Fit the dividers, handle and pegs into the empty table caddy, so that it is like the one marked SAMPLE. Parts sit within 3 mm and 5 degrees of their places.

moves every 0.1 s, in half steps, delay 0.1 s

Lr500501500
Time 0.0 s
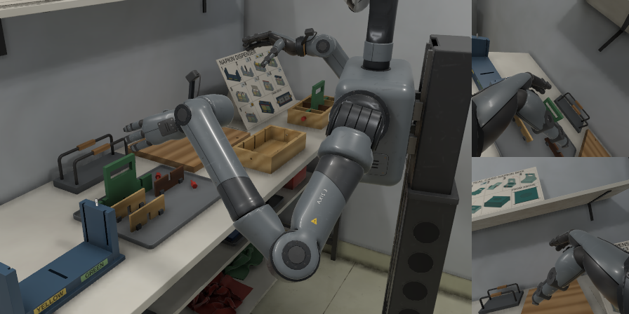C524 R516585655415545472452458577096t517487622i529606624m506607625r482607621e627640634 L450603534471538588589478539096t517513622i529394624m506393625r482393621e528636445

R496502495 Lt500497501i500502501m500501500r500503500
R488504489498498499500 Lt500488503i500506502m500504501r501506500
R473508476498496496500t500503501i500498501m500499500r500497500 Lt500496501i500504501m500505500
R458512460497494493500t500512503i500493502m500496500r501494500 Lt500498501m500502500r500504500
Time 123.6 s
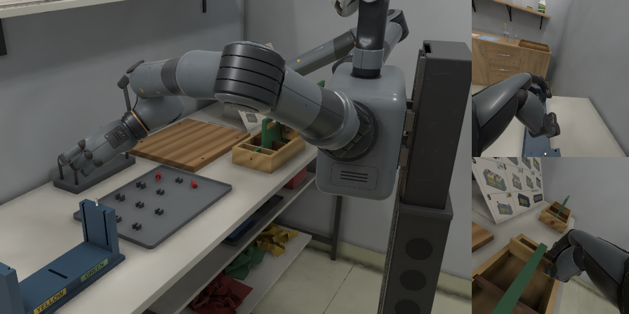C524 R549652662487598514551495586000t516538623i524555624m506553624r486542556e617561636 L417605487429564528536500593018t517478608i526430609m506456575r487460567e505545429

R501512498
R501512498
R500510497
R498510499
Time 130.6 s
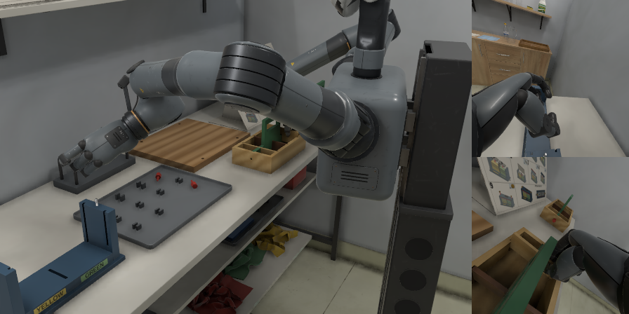C524 R549655662495599509548494587000t517538623i524555624m506553624r486542556e612561639 L417606487429564528536500593018t517478608i526430609m506456575r487460567e505545429

hold
hold
hold
R498500499
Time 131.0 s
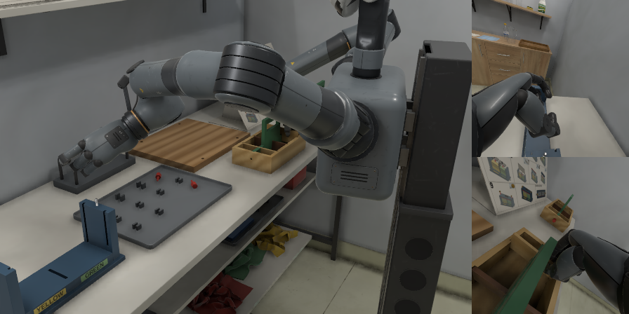C524 R549655662495599509548494587000t517538623i524555624m506553624r486542556e612561639 L417605487429564528536500593018t517478608i526430609m506456575r487460567e505545429

R500496500498500496500
R502492501496500495500
R502492501
hold
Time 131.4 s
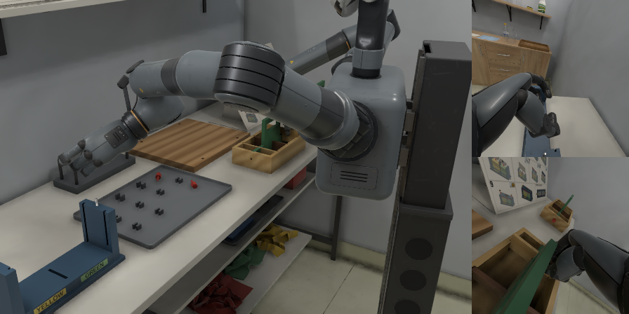C524 R549654662497600507548495587000t517538623i524555624m506553624r486542556e612561639 L417606487429564528536500593018t517478608i526430609m506456575r487460567e505545429

R502502501
R500506500
R501508498
R501510498
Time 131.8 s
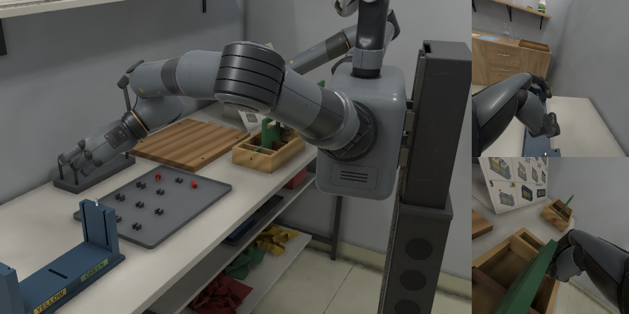C524 R549655662497600508548495587000t517538623i524555624m506553624r486542556e612561639 L417605487429564528536500593018t517478608i526430609m506456575r487460567e505545429

R500510500
R500512500
R502516501
R502500501
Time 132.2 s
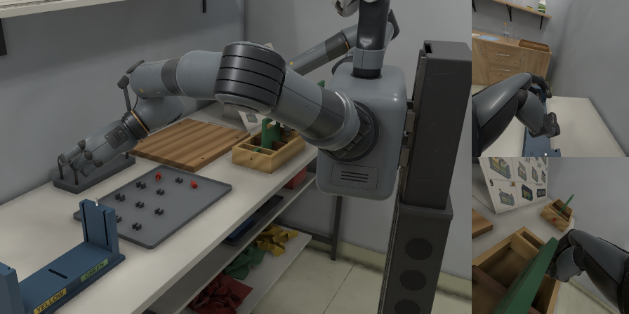C524 R549656662497600508548494587000t517538623i524555624m506553624r486542556e611561640 L417605486428564528536500593018t517478608i526430609m506456575r487460567e505545429

hold
hold
R500500500
hold
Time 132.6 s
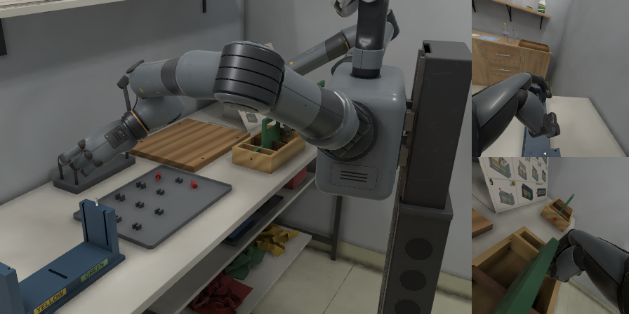C524 R549656662497600508548495587000t517537623i524555624m506553624r486542556e611561639 L417605487429564528536500593018t517478608i526430609m506456575r487460567e505545429

hold
R500498500498500499500
R503494500496500495500
R503490500496500495500
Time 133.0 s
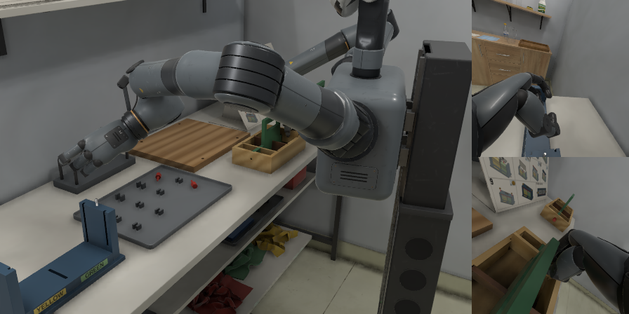C524 R549655662499600506548495588000t517537623i524555624m506553624r486542556e611561640 L417605487429564528536500593018t517478608i526430609m506456575r487460567e505545429

R504492498
hold
R504502498
R503506500
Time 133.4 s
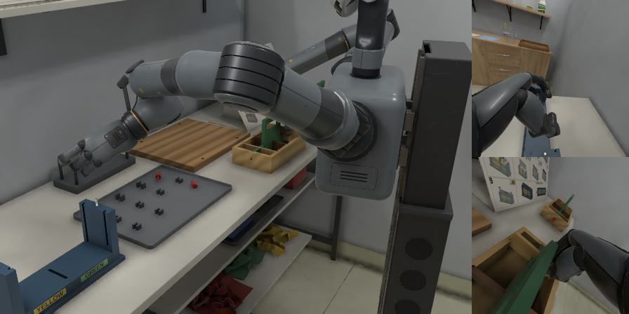C524 R549654662499600505548496588000t517537623i524555624m506553624r486542556e612561639 L417605487429564528536500593018t517478608i526430609m506456575r487460567e505545429

R503508500
R503508500
R501506498
R500506497
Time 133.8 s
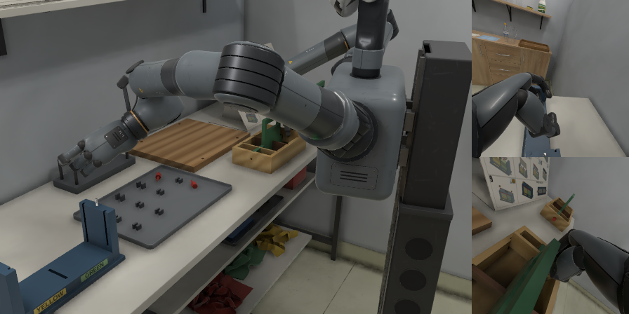C524 R549656662499600505548495588000t517537623i524555624m506553624r486542556e611561640 L417606487429564528536500593018t517478608i526430609m506456575r487460567e505545429

R501506498
R503506500
R500508500
R500510500
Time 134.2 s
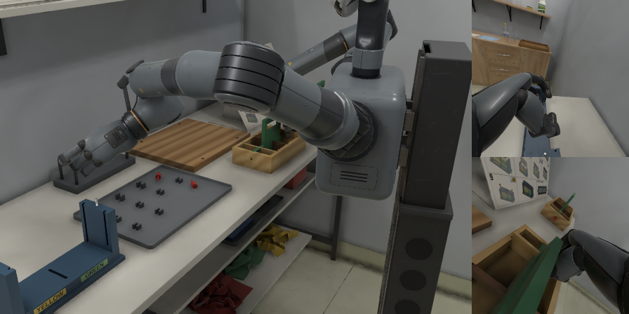C524 R549657662500600505548495588000t517537623i524555624m506553624r486542556e610561640 L417606487429564528536500593018t517478608i526430609m506456575r487460567e505545429

R500510500
R500510500
R500510500
R501510498
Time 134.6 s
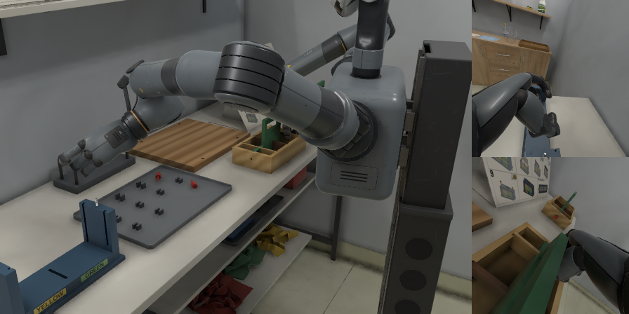C524 R549659662500600505548495588000t517537623i524555624m506553624r486542556e608562641 L417605487429564528536500593018t517478608i526430609m506456575r487460567e505545429

R501508498
R500508500
R500508500
R500506500
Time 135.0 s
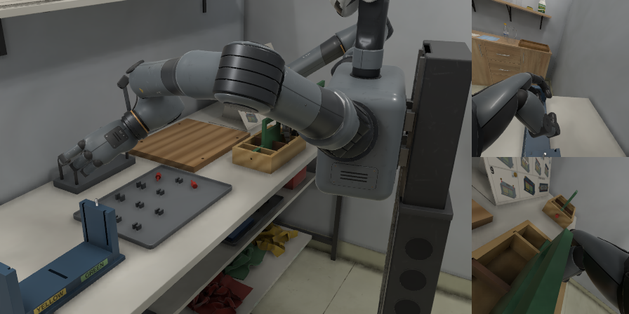C524 R549661662500600506548495588000t517537623i524555624m506553624r486542556e607562642 L417605487429564528536500593018t517478608i526430609m506456575r487460567e505545429

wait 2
R500502500t502520492i499489495m500488493
R500500500t500508498i500496499m500495498
Rt500499500i500501500m500501500
Rt500499500
Rt500499500i500502500m500502500
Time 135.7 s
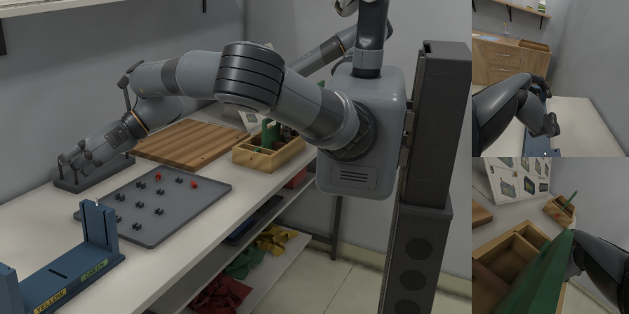C524 R549661662500600506548495588003t517536624i524556624m506554624r486542556e607562642 L417606487429564528536500593018t517478608i526430609m506456575r487460567e505545429

Rt500498500i500502500m500502500
Rt500495500i501505500m500506500r500500501
Rt500491500i501509500m500511500r500499505
Rt500494500m500509500r500497506
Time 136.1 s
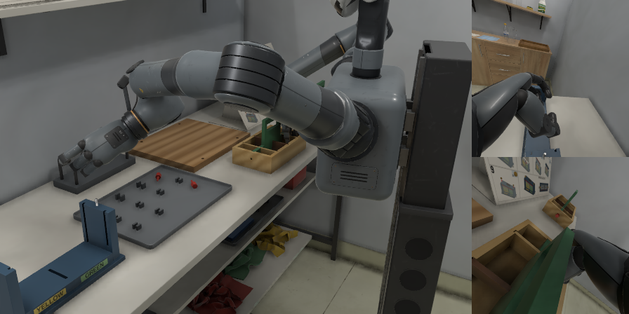C524 R549661662500600505548495588013t517531624i525561624m506560624r487542557e607562642 L417605487429564528536500593018t517478608i526430609m506456575r487460567e505545429

Rr500498507
Rm500506501r500499506
R503494502m500506501
R503488502m500506502
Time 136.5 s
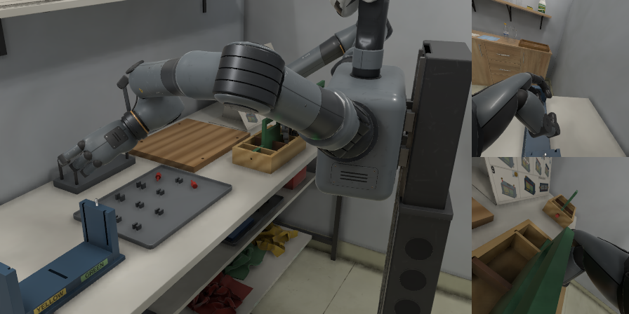C524 R549661662500600505548495588021t516528624i525566624m506564623r487540565e607562642 L417606487429564528536500593018t517478608i526430609m506456575r487460567e505545429

R503472502m500506502r500500501
R504454501
R503436500m500501500
R500422497m500498499
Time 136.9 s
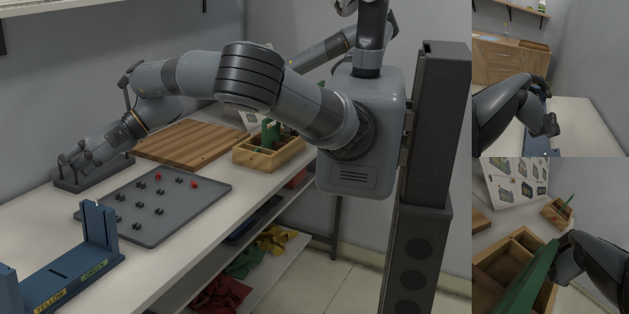C524 R550651662499600505548496588024t516527624i525566624m506569625r487540566e613560638 L417605487429564528536500593018t517478608i526430609m506456575r487460567e505545429

R493412493502498501500m500497499e541498473
R485408489505498504500
R471418482506496509500
R455436473505494513500
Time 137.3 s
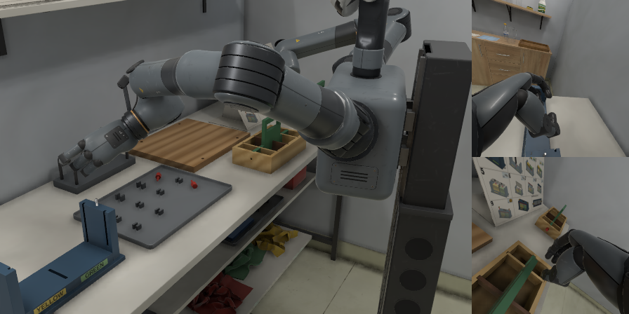C524 R546632659495600508546495588023t516527624i525566624m506566624r487540566e620559633 L417605487428564528536500593018t517478608i526430609m506456575r487460567e505545429

R438456460507490517500
R425476451508488523500
R417492448510486527500
R415502444509486529500
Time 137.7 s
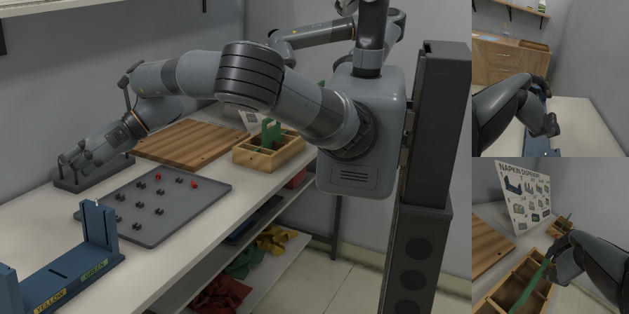C524 R530626650479597513540496592023t516527624i525566624m506566624r487540566e613560638 L417605487429564528536500593018t517478608i526430609m506456575r487460567e505545429

R416510445506486529500
R416514445506486529500
R416518445506486529500
R419522444505486528500
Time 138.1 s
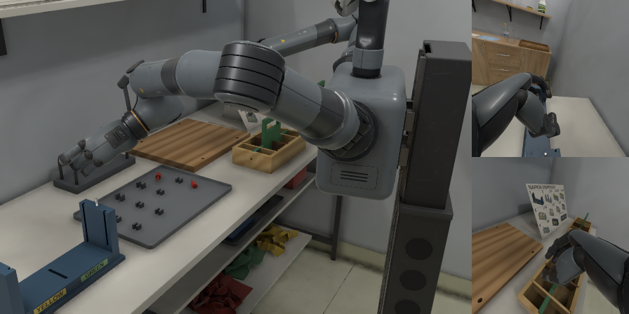C524 R510629638458589516531498595023t516527624i525566624m506566624r487540566e596562646 L417605487428564528536500593018t517478608i526430609m506456575r487460567e505545429

R419522444505486528500
R418522446503486530500e401520510
R418522446503486530500
R418522446503486530500
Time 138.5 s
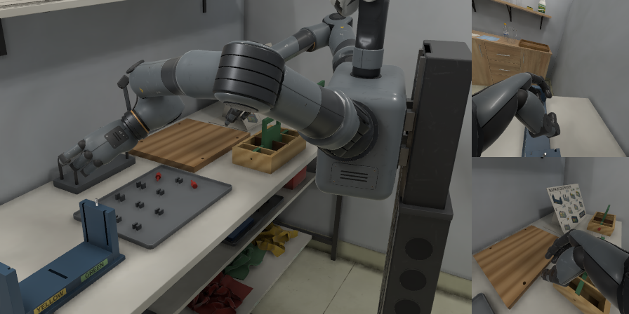C524 R491633627439578514521499598023t516527624i525566624m506566624r487540566e574567649 L417605487429564528536500593018t517478608i526430609m506456575r487460567e505545429

R425522451501488526500
R433518457501490523500
R451514469502492518500
R470508481501494513500
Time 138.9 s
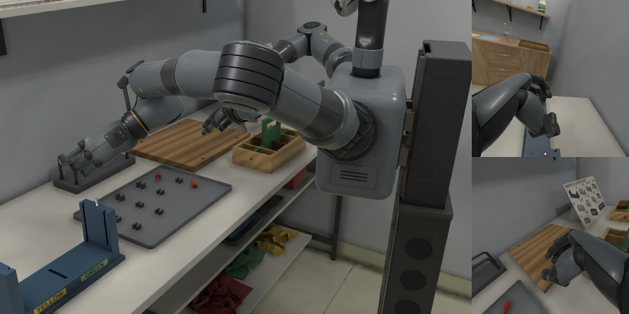C524 R476637617426566510514500599023t516527624i525566624m506566624r487540566e559574647 L417606487429564528536500593018t517478608i526430609m506456575r487460567e505545429

R484502491
hold
hold
hold
hold
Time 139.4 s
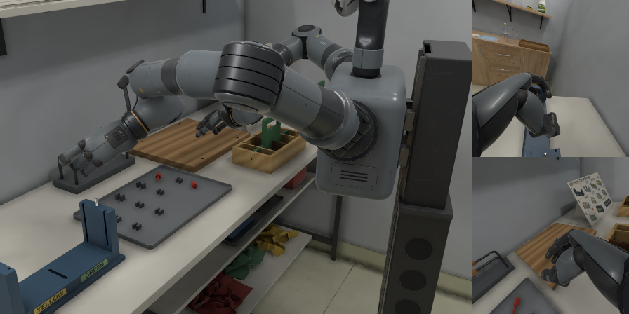C524 R474638616424564509513500599023t516527624i525566624m506566624r487540566e557574647 L417606487429564528536500593018t517478608i526430609m506456575r487460567e505545429

hold
Rt500494501i501508502m500495497
Rt500481502i502521503m500483483
Rt500469501i503531501m500480468
Rt501466497i503530497m500484459
Rt501476496i502519496m500493468
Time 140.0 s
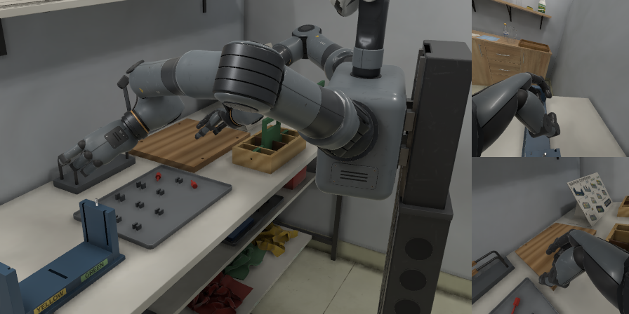C524 R474638616424564509512500599048t516505626i528592627m506547601r487540566e557574647 L417605487429564528536500593018t517478608i526430609m506456575r487460567e505545429

Rm500498485
Rm500499494
Rm500500497
hold
hold
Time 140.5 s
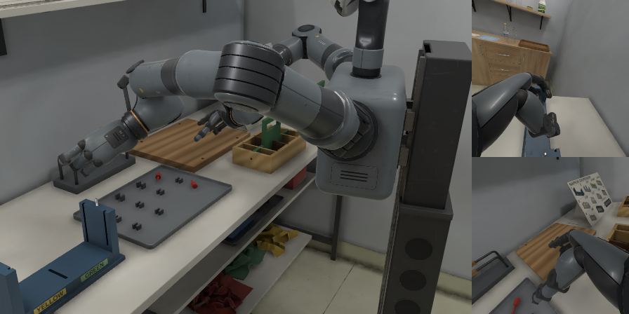C524 R474638616424564509513500599069t517488622i529601625m506544575r487540566e557574647 L417605487429564528536500593018t517478608i526430609m506456575r487460567e505545429

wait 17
R495504496500500497500
R489508495497500493500t500502501i500501500
R479512488492498487500
R470518483490498480500t500504501i500499500
